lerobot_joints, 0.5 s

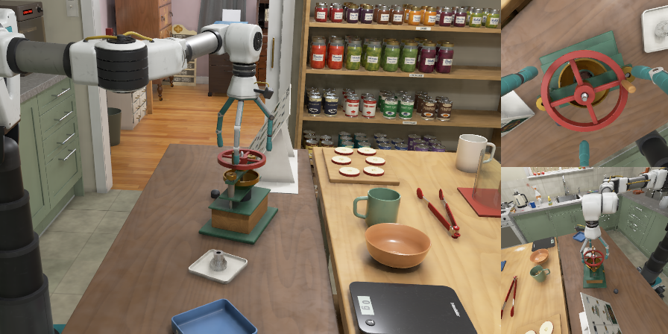R joints 89 21 -86 81 88 -93 -136, 658 -58 221, 0 0 -100, -96 -28 0, 142, tips 0 -77 200, 68 39 200, -67 38 200. Torso joints 475. Base. Camera 564 -1395 700, 8 93 -37, 100 -8 3
{"j1.pos": 88.5, "j2.pos": 21.3, "j3.pos": -86.2, "j4.pos": 81.3, "j5.pos": 87.7, "j6.pos": -93.3, "j7.pos": -136.1, "grip.pos": 81, "thumb_x.pos": 0.0, "thumb_y.pos": -77.3, "thumb_z.pos": 199.6, "index_x.pos": 67.6, "index_y.pos": 38.6, "index_z.pos": 199.9, "middle_x.pos": -67.2, "middle_y.pos": 38.5, "middle_z.pos": 199.8, "t1.pos": 475.3, "forward.pos": 0.0, "left.pos": 0.0, "turn_left.pos": 0.0}

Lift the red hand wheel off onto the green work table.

{"j1.pos": 87.4, "j2.pos": 21.4, "j3.pos": -87.5, "j4.pos": 81.3, "j5.pos": 86.9, "j6.pos": -91.3, "j7.pos": -136.2, "grip.pos": 63, "thumb_x.pos": 0.0, "thumb_y.pos": -53.8, "thumb_z.pos": 200.2, "index_x.pos": 42.8, "index_y.pos": 24.1, "index_z.pos": 200.6, "middle_x.pos": -42.7, "middle_y.pos": 23.7, "middle_z.pos": 200.5, "t1.pos": 474.5, "forward.pos": 0.1, "left.pos": 0.0, "turn_left.pos": 0.0}
